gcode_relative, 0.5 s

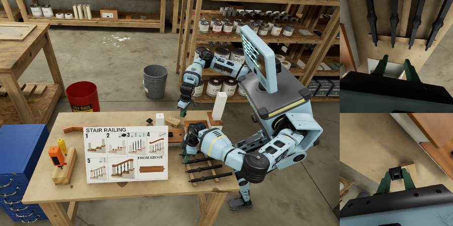R 531 -167 94, 0 -1 -100, 60 80 -1, 31. L 580 192 99, 18 1 -98, 1 100 1, 44. Base. Camera 800 910 1058, -12 -74 -66, -99 11 7

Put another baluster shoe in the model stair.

T1 G91 G1 X42.4 Y98.0 Z9.6 A1.5 B1.5 C33.1 S0.0
